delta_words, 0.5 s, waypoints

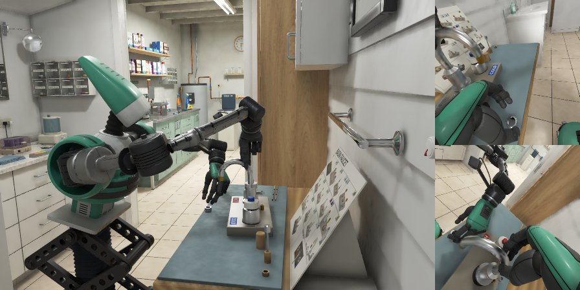R 89 268 1165, 0 100 3, 5 -3 100, 12, tips 15 32 124, 24 60 125, 5 58 125, -10 43 56, -22 42 51. L -46 410 1241, -36 91 -21, -42 4 91, 43, tips 15 -18 124, 24 -76 125, 6 -76 125, -10 -40 66, -21 -39 59. Base. Camera 470, 0 17 99, 100 2 0

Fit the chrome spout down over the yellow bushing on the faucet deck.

R right 2 down 12 near 1 tipaway 0 close 12t501522492i499491497m500487494r500500500l500500500 L right 1 tipaway 0 open 1t501500500i500501500m500499500r500500500l500500500 B500500500
